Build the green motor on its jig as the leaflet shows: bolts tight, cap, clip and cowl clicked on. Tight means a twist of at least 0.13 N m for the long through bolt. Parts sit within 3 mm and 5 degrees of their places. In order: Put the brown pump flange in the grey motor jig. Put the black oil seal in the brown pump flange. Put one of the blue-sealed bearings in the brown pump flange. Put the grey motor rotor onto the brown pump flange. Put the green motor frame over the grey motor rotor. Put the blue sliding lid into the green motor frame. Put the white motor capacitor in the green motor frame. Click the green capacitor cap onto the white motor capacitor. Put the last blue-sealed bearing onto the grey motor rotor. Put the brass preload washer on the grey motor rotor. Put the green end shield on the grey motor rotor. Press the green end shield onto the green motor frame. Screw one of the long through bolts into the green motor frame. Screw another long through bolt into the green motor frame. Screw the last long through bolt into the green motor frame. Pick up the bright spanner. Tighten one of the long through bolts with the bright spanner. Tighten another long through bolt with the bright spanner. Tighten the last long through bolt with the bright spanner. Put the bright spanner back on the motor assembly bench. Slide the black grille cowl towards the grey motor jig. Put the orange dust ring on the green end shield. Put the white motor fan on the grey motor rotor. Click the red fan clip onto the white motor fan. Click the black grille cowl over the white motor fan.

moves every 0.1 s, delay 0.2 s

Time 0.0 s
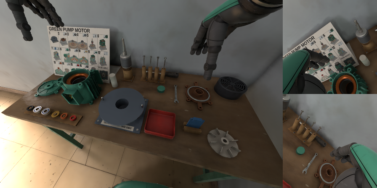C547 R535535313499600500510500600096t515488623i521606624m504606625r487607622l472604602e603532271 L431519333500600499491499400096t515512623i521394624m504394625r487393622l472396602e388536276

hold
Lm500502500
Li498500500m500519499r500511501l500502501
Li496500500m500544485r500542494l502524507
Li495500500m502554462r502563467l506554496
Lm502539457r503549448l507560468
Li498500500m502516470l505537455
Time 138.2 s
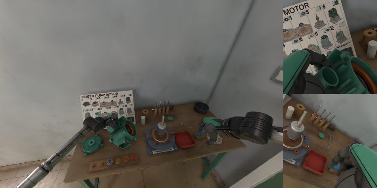C534 R567603320500600500497500600027t515518624i515576625m506544574r490540566l479539559e626544234 L457638362538592511520503402025t515468623i525429625m507426625r490457556l478458551e405595257

L487508497500500493500
L484510496500500490500
L483513496500500488500
L483514496500501488500
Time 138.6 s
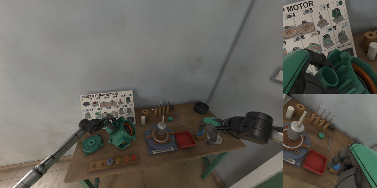C534 R567603320500600500497500600027t515518624i515576625m506544574r490540566l479539559e627544234 L453639362547587512520503402025t514468623i525429625m507426625r490457556l478458551e402594254

L484516495500501488500
L485516495500501488500
L486517495500500488500
L488517495500500488500
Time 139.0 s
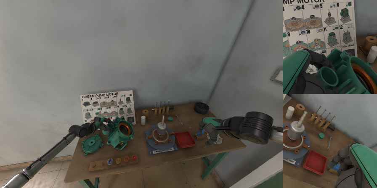C534 R567603320500600500497500600027t515518624i515576625m506544574r490540566l479539559e627544234 L446642361560579514520502402025t514467623i525429625m507426625r490457556l478458551e398591252

L488518496501500488500
L489518497500501488500
L492517497500501490500e514512499
L497514497500501492500e514511500
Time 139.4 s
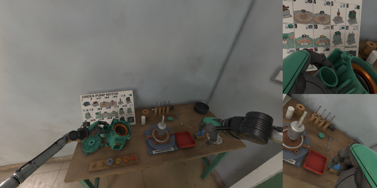C534 R567603320500600500497500600027t515518624i515576625m506544574r490540566l479539559e627544234 L438647360573566516522500402025t513467623i525430625m507425625r490457556l478458551e396590250

L501511497500501494500e512509500
L505509497500501496500e509508500
Lt508464481m499521491
hold
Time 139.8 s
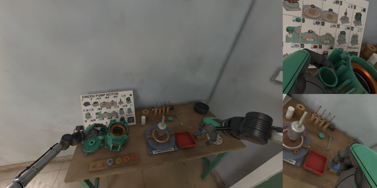C534 R568603320500600500497500600027t515518624i515576625m506544574r490540566l479539559e627544234 L435650360579559517522499402024t513467623i524430625m507425625r490457556l478458551e400593249

hold
hold
L502501498500501499500
L500503498500501497500
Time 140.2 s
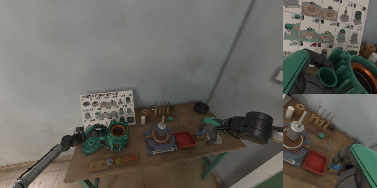C534 R567603320500600500497500600027t515518624i515576625m506544574r490540566l479539559e627544233 L436651359579559517522498402025t513467623i524430624m507425625r490457556l478458551e401594249

L497506498501501495500
L496506498501501493500
L495507498501501493500
L496507498501501493500
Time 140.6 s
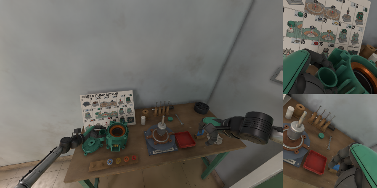C534 R568603320500600500497500600027t515518624i515576625m506544574r490540566l479539559e627544233 L433654358583553517522498402025t513467623i524430624m507425626r490457556l478458551e405597249

L496507498501501493500
L497506498501501493500t509463481
L498505499502501494500
L500503499502502495500
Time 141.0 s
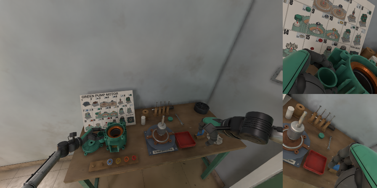C534 R568603320500600500497500600027t515518624i515576625m506544574r490540566l479539559e627544233 L431658358588545518522496403025t513467623i524430624m506425626r490457556l478458551e409598252

L500502499501502496500
L500502499501501497500
L499503499501501498500
L499504499500501498500
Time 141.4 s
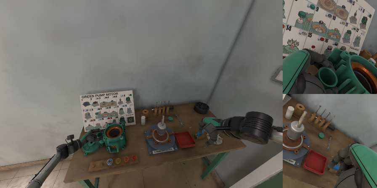C534 R567603320500600500497500600027t515518624i515576625m506544574r490540566l479539559e627544234 L429660358591537519521496402025t514467623i525430624m507425625r490457556l478458551e412599258

L499504499500500498500
L498504498
L498504498499500500500
hold
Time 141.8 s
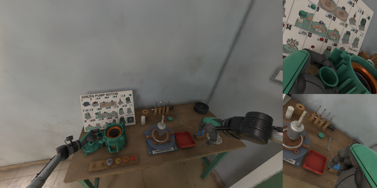C534 R567603320500600500497500600027t515518624i515576625m506544574r490540566l479539559e626544234 L429660358592534519521497402025t515467623i525430625m507426625r490457556l478458551e413598261

hold
L499504499t505471487i497515496m498516494
L499503499t501490497i499505499m499506498
Lt500501500i500499500m500499500
Lt500501500i500499500
Lt500502500i500499500m500499500
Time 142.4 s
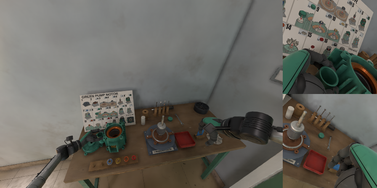C534 R567603320500600500497500600027t515518624i515576625m506544574r490540566l479539559e626544234 L429660358592534518521497402027t515469623i526428625m507424625r490457556l478458551e414598262

Lt500502500i500499500m500498500
Lt499507500i500495500m500495500r500501501l500501501
Lt499518500i499488500m500489499r500501502l500500503
Lt500519501i498485500m499488499r500502506l500501504
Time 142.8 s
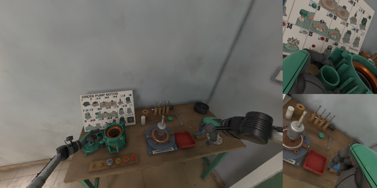C534 R567603320500600500497500600027t515518624i515576625m506544574r490540566l479539559e626544234 L429661358592535518521496402033t516471623i526426625m507422626r490457556l478458551e414598261

L500499500i498492501m499494500r500501504l501502506
Li499500500m499500500r500501506
Lm500503500r500501505l500500502
Li500502500m500504500r500501503l500500502
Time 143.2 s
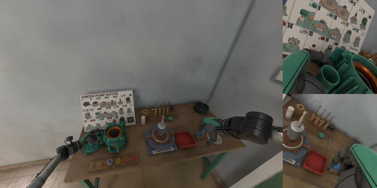C534 R567603320500600500497500600027t515518624i515576625m506544574r490540566l479539559e626544234 L429661358592535518521496402064t515491624i524413626m506411625r490459562l478460557e413598261

Lr500500502
hold
Ll501501501
hold
hold
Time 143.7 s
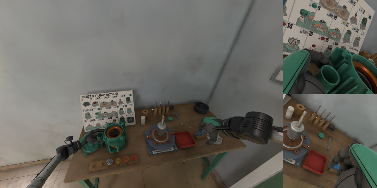C534 R567603320500600500497500600027t515518624i515576625m506544574r490540566l479539559e626544234 L429661357592535518521496402062t515492624i524415625m506415625r490460566l479461560e413598261

hold
hold
L500501500
hold
R500500500
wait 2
L491495498
L481489496500500501500
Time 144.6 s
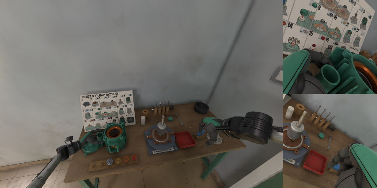C534 R567603320500600500497500600027t515518624i515576625m506544574r490540566l479539559e626544234 L429661357592535518521496402062t515492624i524415625m506415625r490460566l479461560e414598262

L472481494500502503500
L471476493500505506500
L478474494501508510500
L489476495501510513500
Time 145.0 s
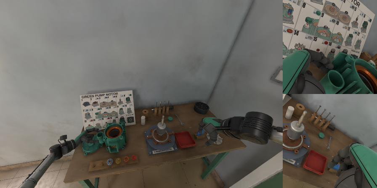C534 R567603320500600500497500600027t515518624i515576625m506544574r490540566l479539559e626544234 L421656356591537517519497402062t515492624i524415625m506415625r490460566l479461560e410597259

L497478496501511515500
L498477497502512515500e476483494
L498477497502512515500
L497478496502512515500
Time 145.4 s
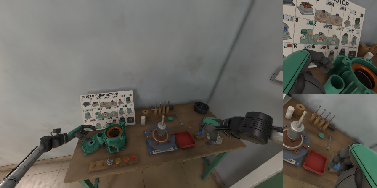C534 R567603320500600500497500600027t515518624i515576625m506544574r490540566l479539559e627544234 L416647354584554505506500400062t515492624i524415625m506415625r491460566l479461560e400592254

L498478496501512515500
L499478496501512515500
L499477496502511515500
L500478497502511515500
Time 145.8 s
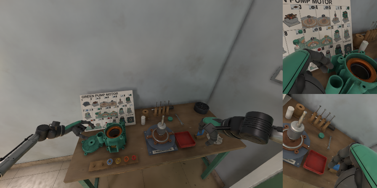C534 R567603320500600500497500600027t515518624i515576625m506544574r490540566l479539559e627544234 L415638352571570493489501401062t515492624i524415625m506415625r490460566l479461560e391585253

L503479500503512514500
L507480503504513513500
L511481507505513513500
L513481508506513513500
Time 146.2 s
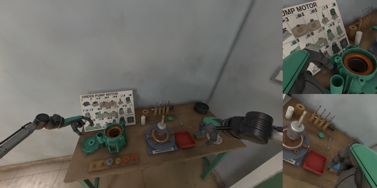C534 R567603320500600500497500600027t515518624i515576625m506544574r490540566l479539559e627544234 L415630351551585485470501405062t515492624i524415625m506415625r491460566l479461560e385576254

L514482509506513512500
L513483508506512512500
L512485507505511510500
L510487505504509509500
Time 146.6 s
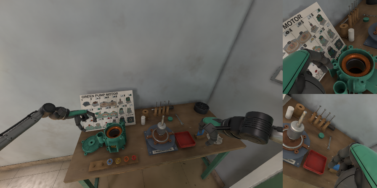C534 R567603320500600500497500600027t515518624i515576625m506544574r490540566l479539559e626544234 L420623354533593484453501412062t515492624i524415625m506415625r490460566l479461560e385573259

L508490505503507507500
L506492504503505506500
L504495502502503503500
hold
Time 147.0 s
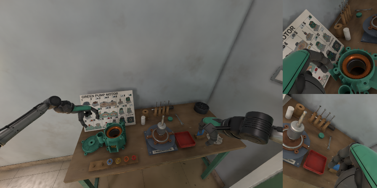C534 R567603320500600500497500600027t515518624i515576625m506544574r490540566l479539559e626544234 L423619357521597486444500417062t515492624i524415625m506415625r490460566l479461560e385571263

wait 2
Li500499500m500501500
Lt500505501i498494501m499511498
L500500500t500512500i495486500m499533479
Lt500517499i494483499m500538461
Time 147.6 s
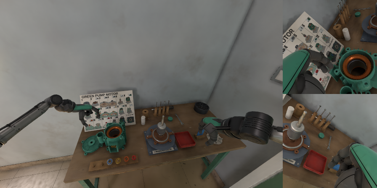C534 R567603320500600500497500600027t515518624i515576625m506544574r490540566l479539559e627544234 L423618357520597486443500418062t515492624i524415625m506415625r491460566l479461560e385571263

Lt500515498i494487497m500525457
Lm501509473
Lm501501489
Li499499500m500500496
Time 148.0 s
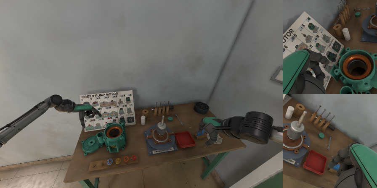C534 R567603320500600500497500600027t515518624i515576625m506544574r490540566l479539559e626544234 L423618357520597486443500418070t515511623i517396624m506456581r490460566l479461560e385571263

Lm500500498
B500502498
B500507493
B499515484
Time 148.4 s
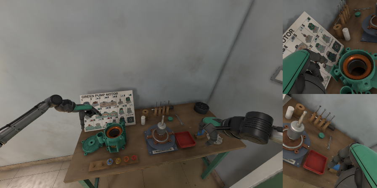C534 R567603320500600500497500600027t515518624i515576625m506544574r490540566l479539559e626544233 L423618357520597486443500418072t515512623i515394623m506456575r490460566l479461560e385571263

B498524475
B498533467
B499540460
B499546454
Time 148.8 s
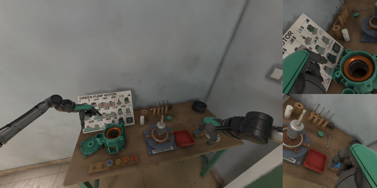C534 R567603320500600500497500600027t515518624i515576625m506544574r490540566l479539559e625544233 L423618357519597486443500418072t515512623i515394624m506457575r491460566l479461560e384571263

B499551449
B498554446
B499554445
B499554445
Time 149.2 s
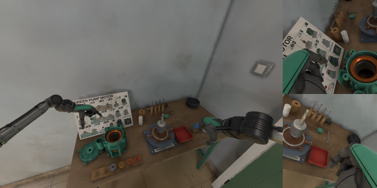C534 R567603320500600500497500600027t515518624i515576625m506544574r490540566l479539559e624544231 L423618357519597486443500418072t515512623i515394624m506457575r491460566l479461560e383571265

B499552447
B498549451
B498543456
B498537462
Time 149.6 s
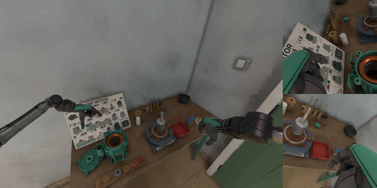C534 R567603320500600500497500600027t515518624i515576625m506544574r490540566l479539559e627544234 L423618357520597486443500418072t515512623i515394624m506457575r491460566l479461560e386571263

B499529470
B499521479
B499512488
hold
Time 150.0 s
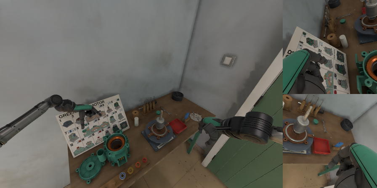C534 R568602320500600500497500600027t515518624i515576625m506544574r490540566l479539559e627544234 L423619357520597486443500418072t515512623i515394624m506457575r490460566l479461560e386571263

hold
hold
hold
hold
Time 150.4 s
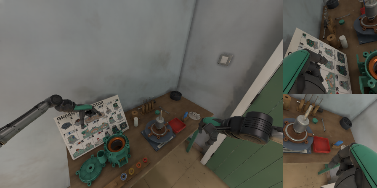C534 R567603320500600500497500600027t515518624i515576625m506544574r490540566l479539559e626544234 L423618357520597486443500418072t515512623i515394624m506457575r490460566l479461560e385571263

hold
R484504503500503501500t500505500i500495500 L503502497500499500500t500495502i500505502
R469510505501505502500 L508505494500498500500t500489502i500511502
R455514507501507503500i500495500 L511508492500498500500t500489501i500511501
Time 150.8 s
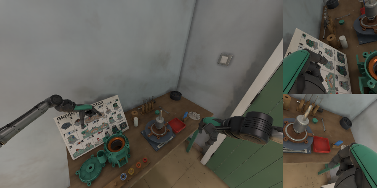C534 R567603320500600500497500600027t515518624i515576625m506544574r490540566l479539559e626545235 L423618357520597486443500418072t515512623i515394624m506457575r490460566l479461560e385571262

R450516508501508504500t500503500i500495500 L511509491500498500500t500489500i500512500
R445516510501509504500t500503500 L512510490500497500500t500491500i500511500
R445517509502509504500i500497500 L513510489500496500500t500490500i500512500
R445516508502509504500t500500501i500499500e464531543 L514511488500496500500t500489500i500512500
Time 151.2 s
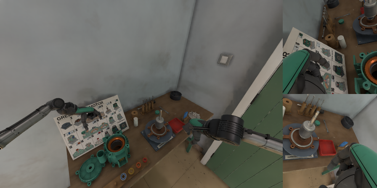C534 R551608323496600500506500600019t515523624i515570626m506544574r490540566l479539559e621554247 L426621354520597487445500416052t515500625i515408625m506457575r491460566l479461560e384572260

R446516508501509504500t500505499i501492498m500500499r500500499e461528540 L514511487500497500500t500490500i500511500
R445516509501509504500t500501500i500499500m500500499r500501500e456527537 L514511488500497500500t500490500i500512500
R445517509501509504500t500505499i500496499 L513510489500497500500t500491500i500505500
R445517509502509504500t499500501i499503501m500500501r500500501 L512510491500497500500t500491500i500506500
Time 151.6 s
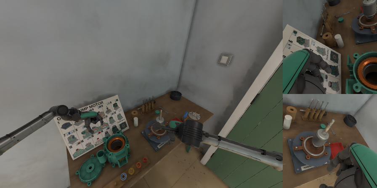C534 R529614326490599503518499598015t516525624i516566625m506544574r490540566l479539559e608566265 L432625349520597488450500414032t515487625i515423626m506457575r490460566l479461560e383572256

R446517508502509504500 L510512492500497500500t500498499i500506499
R446516508502508504500e448518519 L508512494t501485496i502521495m500500498r500500498l500499498
R446516508501508504500e447514516 L506513495t500496500i500501500m500499500r499500500l500500499
R447516509501509504500e446512512 L503512498t501490498i501507498m500500499r500500499l500500499
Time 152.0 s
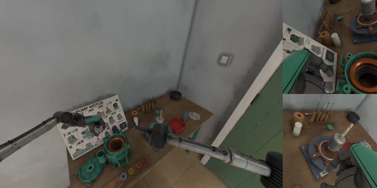C534 R504622330485599506532499595013t515527625i515566626m506543574r490540566l479539559e582579277 L437631345521597489454500411016t515477624i516434625m506457574r491460566l479461560e383573253

R450517508501508504500e448511507 L501513499t499504501i498491502m500500501r500500501l500500501
R459521506502507503500e457509502 L500511500i499494501l500500501
R472524504501505502500 L500510499
R486525502 L500508500501499500500t500502501
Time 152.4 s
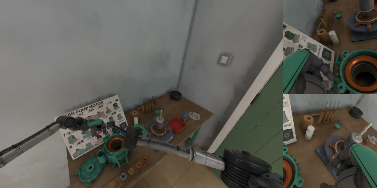C534 R483629333481598509543500590013t515527625i515567626m506543574r490540566l479539559e562583281 L439636344521597489454500411008t515470623i516438624m506456574r490460566l479461559e384575253

R496522501 L501507500
R501514500501500501500 L501504500500500500500
hold
hold
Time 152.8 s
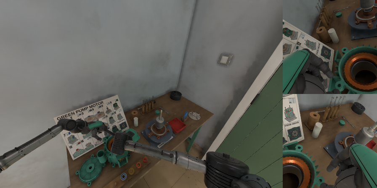C534 R477638334480597510546500589013t515527625i515567626m506543574r490540566l479539559e556586279 L439639344521597490455500411013t515474624i515434625m506456574r490460566l479461560e385577253

R500500500
hold
R501506501 L500505500
R502516502 L501515501
R502524503 L502523501500499500500
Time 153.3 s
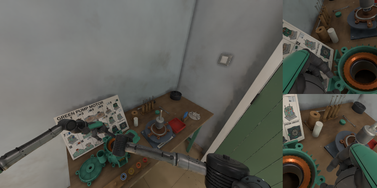C534 R477639334479597511546500589013t515527625i515567626m506543574r490540566l479539559e557586279 L439639344521597489454500411013t515473624i515434625m506456574r490460566l479461560e385577253

R501526502 L501525501
R501523501e497502497 L500523500
R501520500 L500519500
R500513501 L500512500
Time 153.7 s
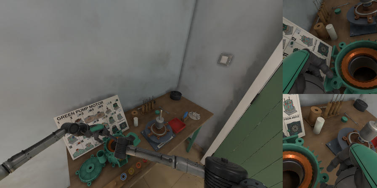C534 R478648335480597510546500589013t515527625i515567626m506543574r490540566l479539559e555588277 L439648345521597489455500411013t515473624i515434625m506456574r490460566l479461560e389581253

R500507500 L500506500
R500501500500499501500 Li500499501
L501500500i499498501
R500499500500500500500
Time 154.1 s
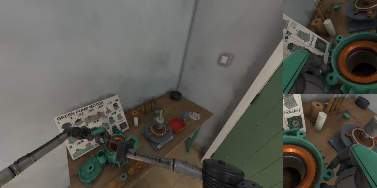C534 R478653335479597511546500589013t515527625i515567626m506543574r490540566l479539559e555588276 L439653345521597489455500411013t515473624i515435625m506456574r490460566l479461560e390583253

Li499498500
Li500497500
Rt500505500i500496500 Lt500497500i500503500
R500500500t500507500i500494500 Lt500494500i500504500
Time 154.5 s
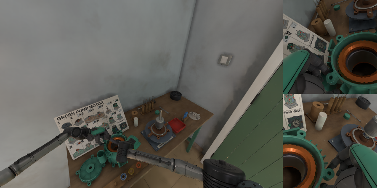C534 R478653335479597510545500589013t515527625i515567626m506543574r490540566l479539559e554588276 L439653345521597490455500411013t515474624i515435625m506456574r490460566l479461560e390583253

R500501500t500507500i500494500 L501501500i501505500
Rt500506500i501493500 Lt500495500i501505500
R500501500t500506500i501494500 L500501500t500495500i501505500
R499500500t500501499i501493499 L500500500t500495500i500505500
